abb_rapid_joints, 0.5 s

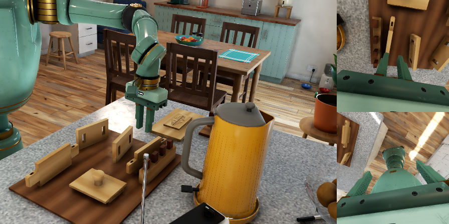R joints 136 19 -91 94 -91 123 -144, 346 -44 447, 0 0 -100, 0 -100 0, 110. L joints 94 69 -98 76 123 -99 -11, 466 519 136, -1 -1 -100, -74 -68 1, 22. Torso joints 426. Base. Camera 1275 375 568, -88 23 -42, 22 97 8
T_ROB_R: MoveAbsJ [135.7,19.0,-90.9,94.3,-91.4,123.2,-144.4], vmax, fine, tool0;
T_ROB_R: g_MoveTo 110.0;
T_ROB_L: MoveAbsJ [93.8,69.3,-98.4,75.7,123.1,-99.1,-10.8], vmax, fine, tool0;
T_ROB_L: g_MoveTo 21.8;
Set_torso [426.0];
Set_base [0.0,0.0,0.0];

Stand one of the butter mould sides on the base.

T_ROB_R: MoveAbsJ [135.7,18.9,-90.9,94.2,-91.4,123.2,-144.4], vmax, fine, tool0;
T_ROB_L: MoveAbsJ [91.1,68.4,-98.2,72.4,121.7,-95.5,-12.8], vmax, fine, tool0;
Set_base [0.0,0.1,0.0];
